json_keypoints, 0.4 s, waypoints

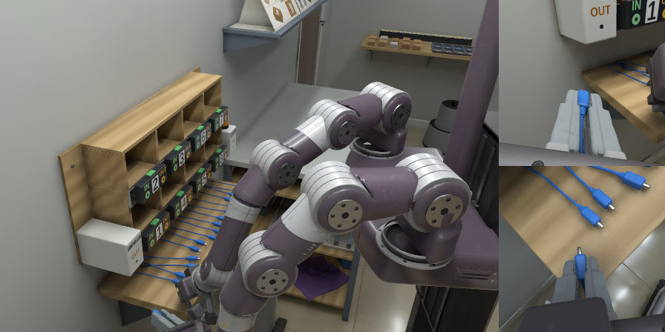R 524 -19 34, 44 -43 -79, -77 -63 -8, 12. L 553 123 96, 76 -63 -14, -64 -71 -30, 12. Base. Camera 325 837 902, 5 -87 -48, -100 -7 3
{"right": {"points": [472.2, 33.3, 128.8, 536.7, -8.6, 35.3, 512.2, -28.8, 32.9]}, "left": {"points": [461.6, 198.5, 112.2, 542.9, 111.3, 91.2, 563.2, 133.8, 100.6]}, "base": [0.0, 0.0, 0.000]}

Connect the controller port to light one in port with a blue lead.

{"right": {"points": [462.7, -24.5, 188.8, 552.2, -55.4, 114.4, 543.1, -73.2, 113.5]}, "left": {"points": [459.1, 178.1, 119.8, 549.1, 100.6, 99.5, 561.1, 115.5, 106.3]}, "base": [-0.1, -0.1, 0.000]}
